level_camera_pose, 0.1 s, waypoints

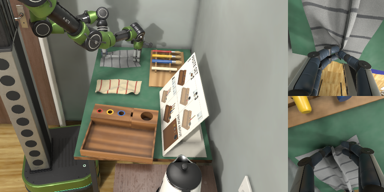R -2 1000 1440, -1 100 -1, -22 -1 -98, 27, tips 0 -22 145, 12 21 146, -12 22 146. L -209 981 1454, 0 100 2, 13 2 -99, 0, tips 0 13 143, 12 -1 143, -12 0 145. Base. Camera 1017, 2 67 74, 100 -3 0
R500750610499600499478499402027t500500500i500500500m500500500 L448745613500600502513502401000t500500500i500500500m500500500 B500500500

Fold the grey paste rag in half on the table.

R499751608500600499478499402044t500489501i500504501m500508500 L448745614500600501513501401000t500483492i500509495m500515493 B501500500
